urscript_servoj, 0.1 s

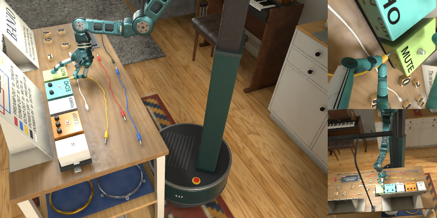R joints -18 27 68 24 -99 34, 550 195 871, 47 18 -87, 85 -37 38, 63, tips 0 -9 149, 85 49 144, -11 6 150. Torso joints 754. Base. Camera -136 1138 1668, 19 -71 -68, -96 -26 1
servoj([-0.3132, 0.4755, 1.1813, 0.4222, -1.7208, 0.5880])
rq_move(146)
set_thumb([0.000, -0.009, 0.149])
set_index([0.085, 0.049, 0.144])
set_middle([-0.011, 0.006, 0.150])
set_torso([0.754])
set_base([0.000, 0.000, 0.0000])

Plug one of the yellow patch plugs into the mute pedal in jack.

servoj([-0.3262, 0.5052, 1.1250, 0.4182, -1.6820, 0.5828])
rq_move(123)
set_thumb([0.000, 0.015, 0.132])
set_middle([0.023, -0.014, 0.118])
set_base([0.000, 0.000, 0.0003])
